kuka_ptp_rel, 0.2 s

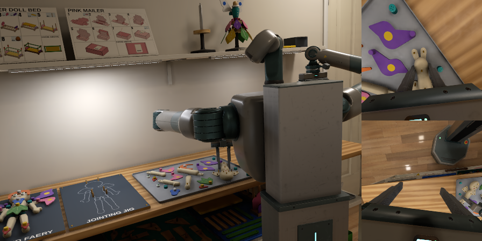R joints 128 72 -96 121 -64 109 -127, 419 -406 1111, 0 0 -100, 0 100 0, 128. L joints 85 19 -97 98 84 -82 -116, 579 24 800, 0 0 -100, -27 -96 0, 42. Torso joints 633. Base. Camera -920 519 1356, 97 -18 -18, -19 -98 -8

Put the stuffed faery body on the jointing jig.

L: PTP_REL {A1 0.77, A2 0.04, A3 0.60, A4 0.18, A5 1.00, A6 -0.78, A7 0.35}
L: GRIP(38.6)
